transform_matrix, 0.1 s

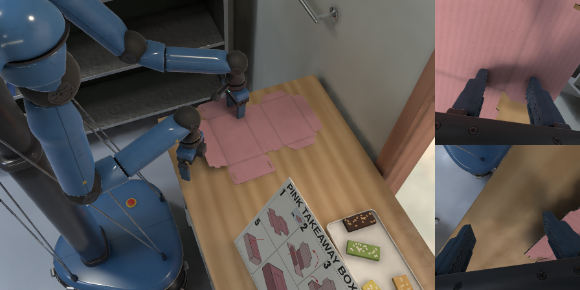R 335 -146 46, -2 -1 -100, 68 73 -2, 93. L 554 31 14, 0 0 -100, -16 99 0, 55. Base. Camera 187 -842 1178, 18 53 -83, 93 -36 -3
right matrix: -0.732 0.681 -0.016 0.335 0.681 0.732 -0.010 -0.146 0.005 -0.019 -1.000 0.046; gripper: 0.093
left matrix: -0.987 -0.159 0.002 0.554 -0.159 0.987 -0.001 0.031 -0.002 -0.002 -1.000 0.014; gripper: 0.055
base: 0.000 0.000 0.000

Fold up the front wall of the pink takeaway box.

right matrix: -0.731 0.682 -0.011 0.336 0.682 0.731 -0.008 -0.145 0.002 -0.013 -1.000 0.053; gripper: 0.094
left matrix: -0.989 -0.149 -0.005 0.552 -0.149 0.989 0.001 0.033 0.005 0.002 -1.000 0.006
